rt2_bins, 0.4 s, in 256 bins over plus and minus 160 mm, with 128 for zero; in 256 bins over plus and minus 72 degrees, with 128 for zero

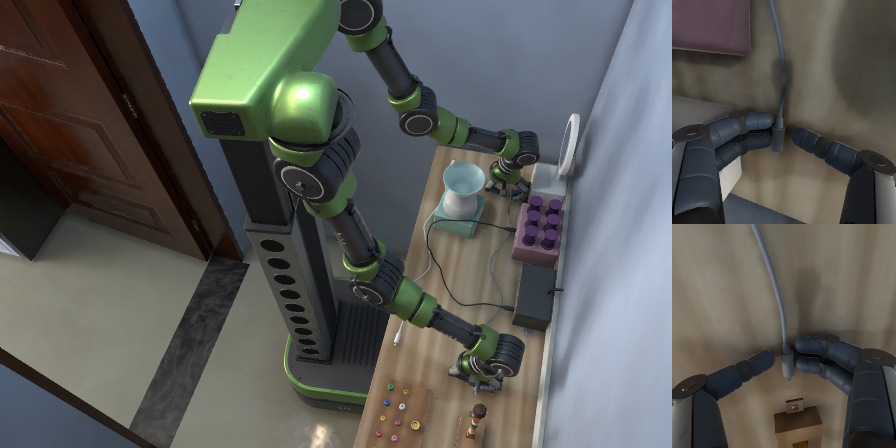R 423 -324 820, 13 -2 -99, 98 -14 13, 20, tips 0 -18 127, 12 19 130, -12 19 131. L 507 282 820, 27 -4 -96, -95 13 -27, 18, tips 0 16 125, 12 -19 131, -12 -19 130. Base. Camera 282 -830 2318, -17 53 -83, 98 16 -10

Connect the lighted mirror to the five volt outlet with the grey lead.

0 128 128 128 128 128 128 238 128 132 127 128 124 128 128 124 128 128 128 128 128 128 128 232 128 124 126 128 131 128 128 126 128 128 128 128
